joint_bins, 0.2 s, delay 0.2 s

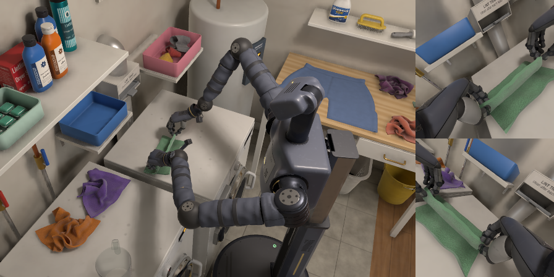R joints -51 129 -3 109 143 24 -14, 517 -386 913, 18 13 -98, 98 2 18, 2, tips 15 40 122, 21 57 124, 4 58 124, -13 55 121, -28 57 109. L joints 72 2 -95 79 32 -50 73, 563 -180 912, 9 -22 -97, -88 44 -18, 3, tips 16 -40 122, 21 -57 125, 4 -59 124, -13 -54 122, -28 -56 109. Torso joints 739. Base. Camera 344 933 2224, 1 -70 -71, -100 -7 6

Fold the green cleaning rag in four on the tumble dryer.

128 128 128 128 128 128 128 0 128 128 128 128 128 128 128 128 128 128 128 128 128 128 128 128 128 128 129 127 127 129 1 128 128 128 128 128 128 128 128 128 128 128 128 128 128 128 128 128 128 128
